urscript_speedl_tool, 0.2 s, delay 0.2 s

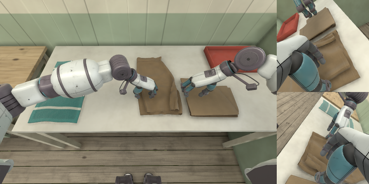R 277 541 330, 1 100 0, -100 1 9, 49, tips 21 23 153, 30 93 155, 6 93 154. L 35 621 365, -3 100 0, -99 -3 -15, 49, tips 21 -23 153, 30 -93 155, 6 -93 154. Base. Head 0 58. Camera 707, 0 85 53, 100 0 0

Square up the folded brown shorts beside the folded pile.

speedl(in_tool([0.000, 0.000, 0.000, 0.00, 0.00, 0.00]), a=5) # right
rq_move(149) # right
set_thumb([0.000, 0.000, 0.000]) # right
set_index([0.000, 0.000, 0.000]) # right
set_middle([0.000, 0.000, 0.000]) # right
speedl(in_tool([0.032, -0.013, 0.087, 0.00, 0.00, 0.00]), a=5) # left
rq_move(149) # left
set_thumb([0.000, 0.000, 0.000]) # left
set_index([0.000, 0.000, 0.000]) # left
set_middle([0.000, 0.000, 0.000]) # left
set_base([0.000, 0.000, 0.00])
set_head([0.00, 0.00])
